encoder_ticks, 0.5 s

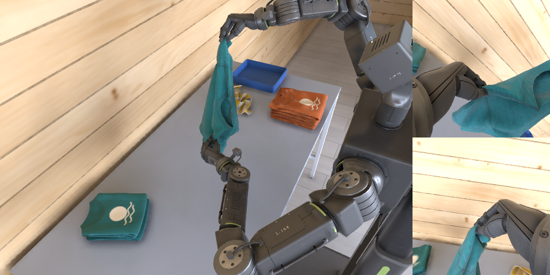R joints 138 40 -102 105 74 -55 100, 553 -59 568, 44 53 -72, 90 -24 37, 0, tips 11 34 105, 18 41 105, 4 43 106, -10 38 102, -24 39 92. L joints 60 56 -85 125 150 41 6, 531 71 262, 41 -91 -5, -91 -41 -1, 0, tips 11 -33 105, 19 -41 105, 3 -41 106, -11 -38 102, -24 -40 92. Torso joints 742. Base. Camera 131 719 981, 40 -61 -68, -86 -51 -5
3620,2504,885,3242,2893,1420,3182,0,11,34,105,18,41,105,4,43,106,-10,38,102,-24,39,92,2736,2690,1077,3465,3755,2510,2119,0,11,-33,105,19,-41,105,3,-41,106,-11,-38,102,-24,-40,92,742,0,0,2048

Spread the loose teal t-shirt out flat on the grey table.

3617,2547,879,3263,2914,1421,3092,0,17,68,85,15,23,96,5,31,100,-10,38,102,-24,39,92,2717,2760,1190,3376,3662,2137,2246,0,17,-67,86,15,-23,96,4,-29,99,-11,-38,102,-23,-40,92,742,0,0,2048
